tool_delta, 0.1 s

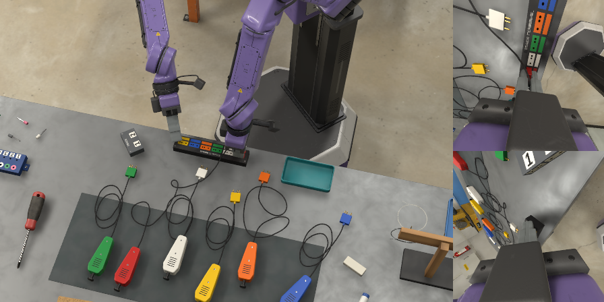R -171 1719 1018, 15 73 -66, -17 68 71, 0. L -3 1709 968, 0 100 0, 26 0 97, 9. Camera 1755, -2 87 49, 100 2 0

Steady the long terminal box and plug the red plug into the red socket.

R500502503499500500500 L500500510499500500491
